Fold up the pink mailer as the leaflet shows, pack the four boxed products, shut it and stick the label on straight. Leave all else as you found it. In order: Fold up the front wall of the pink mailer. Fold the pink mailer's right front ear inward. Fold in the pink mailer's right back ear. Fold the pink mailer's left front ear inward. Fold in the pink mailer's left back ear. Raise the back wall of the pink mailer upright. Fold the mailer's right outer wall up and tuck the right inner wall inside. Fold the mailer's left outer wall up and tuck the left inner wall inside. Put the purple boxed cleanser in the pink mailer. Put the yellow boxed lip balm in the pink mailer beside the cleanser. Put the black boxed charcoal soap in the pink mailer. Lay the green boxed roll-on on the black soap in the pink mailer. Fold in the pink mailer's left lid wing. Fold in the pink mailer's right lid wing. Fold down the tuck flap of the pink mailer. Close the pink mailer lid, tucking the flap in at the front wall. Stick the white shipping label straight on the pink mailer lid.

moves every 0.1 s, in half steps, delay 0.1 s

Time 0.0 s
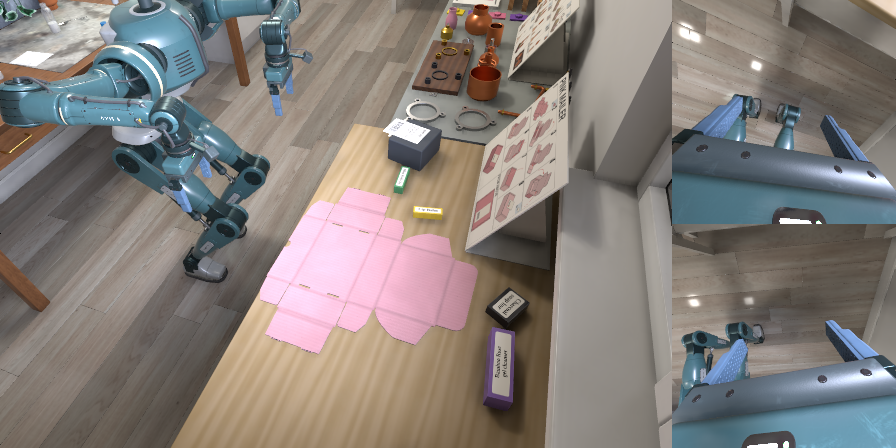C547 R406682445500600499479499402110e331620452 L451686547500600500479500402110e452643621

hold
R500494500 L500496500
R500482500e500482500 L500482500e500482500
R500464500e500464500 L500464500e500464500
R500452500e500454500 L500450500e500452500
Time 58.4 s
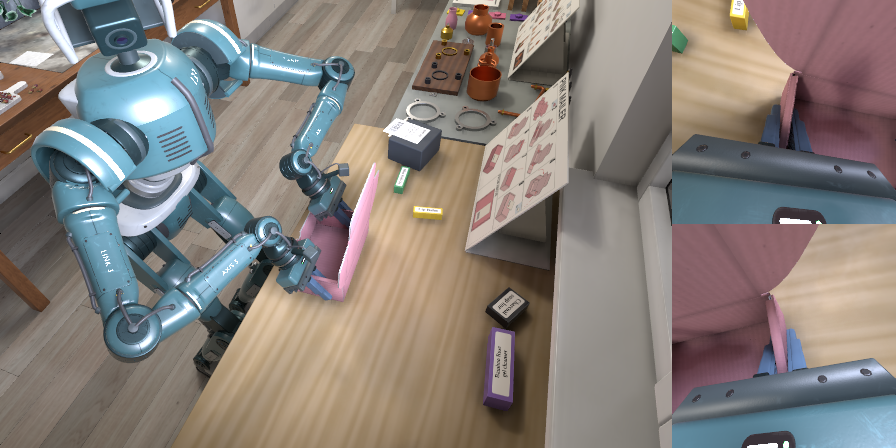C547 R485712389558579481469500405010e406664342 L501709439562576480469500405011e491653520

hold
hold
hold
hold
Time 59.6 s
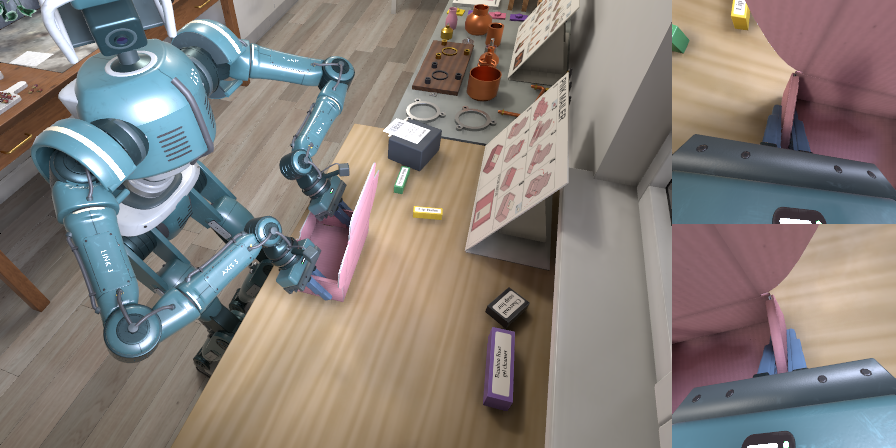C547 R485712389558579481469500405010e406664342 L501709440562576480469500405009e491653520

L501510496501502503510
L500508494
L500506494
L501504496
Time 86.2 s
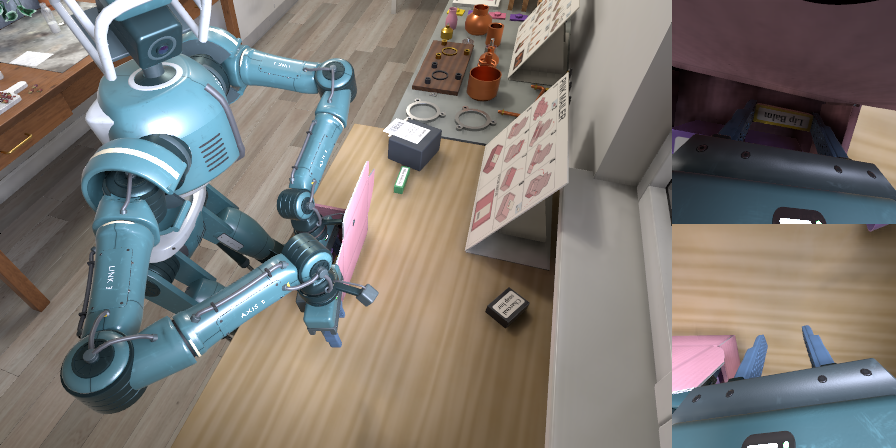C547 R490687353517599499489500401050e419633312 L490710404536593489471500404073e492631476

hold
hold
L500498500500500500510
L500500500500500500505
hold
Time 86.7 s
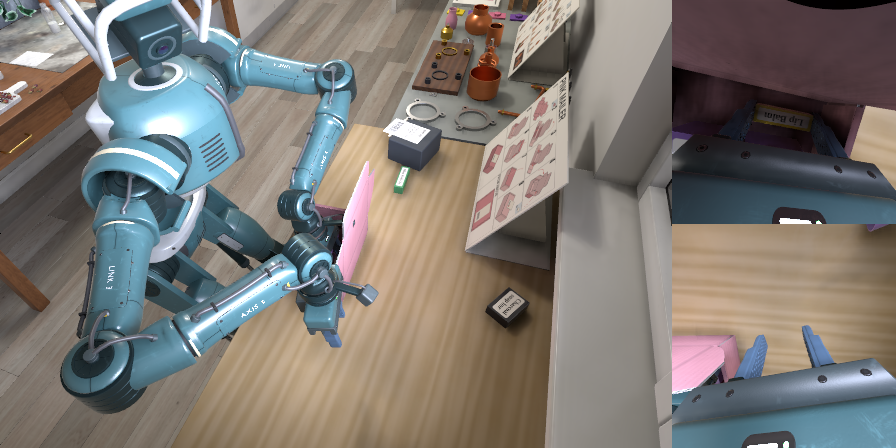C547 R490687353517599499489500401050e419633312 L490711404535593489471500404073e492632476

hold
L501494498
L501464498
L500432500
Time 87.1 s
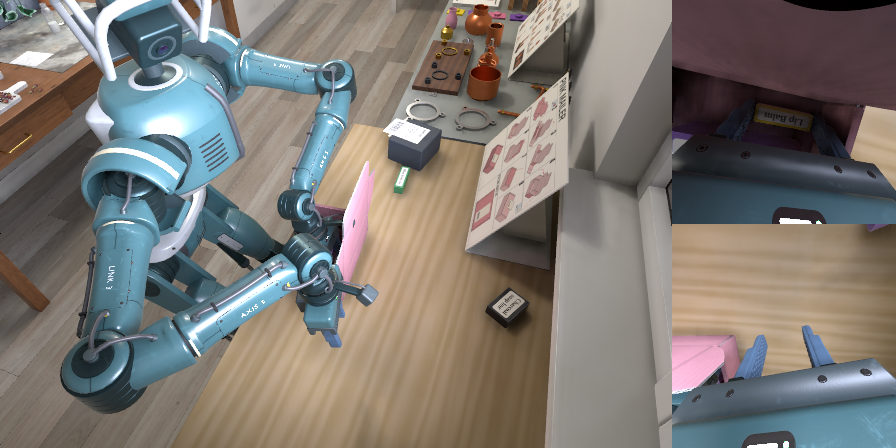C547 R490687353517599499489500401050e419633312 L490711404535593489471500404078e492632476

L502408505500498500500
L505402515e505438527
L516424549501498503500
L525454582501496504500
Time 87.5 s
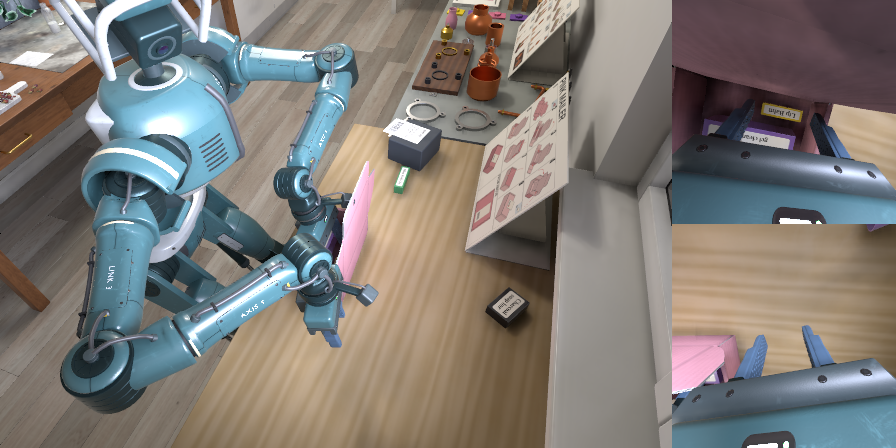C547 R490687353517599499489500401050e419633312 L490696405536593489471500404078e493622480

L531476601502494505500
L532480605502494505500
L532480605502494505500e498482610
L532482605502494507500e490482615
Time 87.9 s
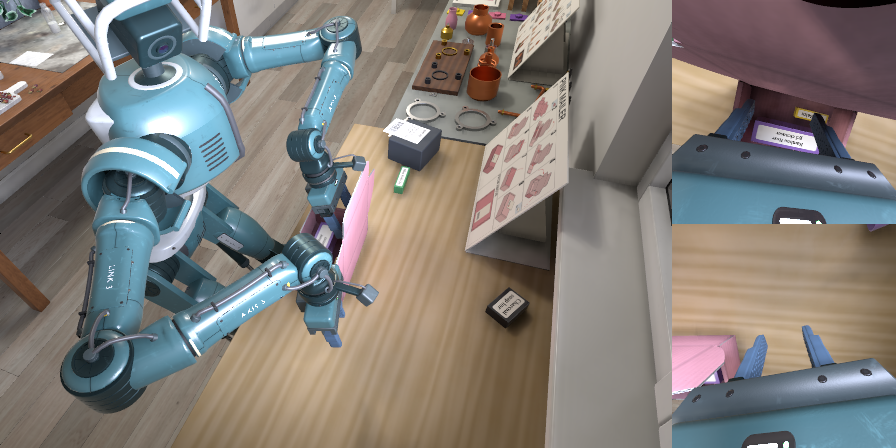C547 R490687353517599499489501401050e419633312 L496686424533594491474500403078e496617500

L532482605502496507500e481488610
L532482605502496505500e473492609
L532482605502494505500e465494607
L532482605502494505500e458496604
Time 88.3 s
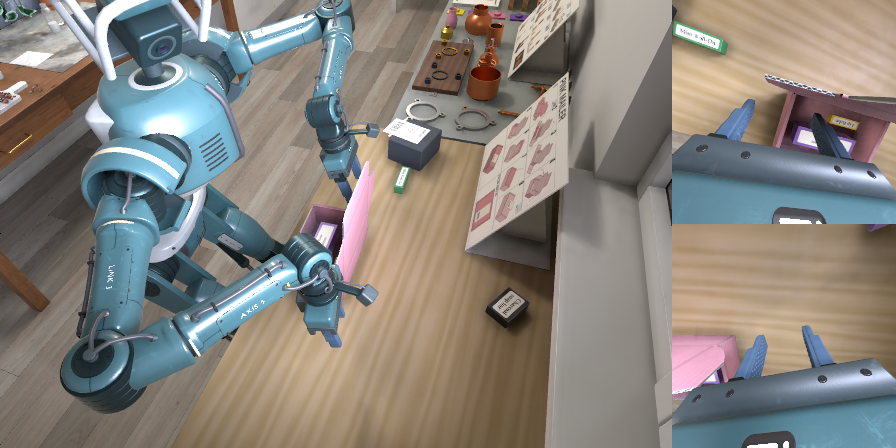C547 R490687353517599499489501401050e419633312 L502682444529595492477499403078e492614524

L532482605502494507500e451500599
L532482603502494505500e447500587
L532482603502494505500
L532480603502496505500
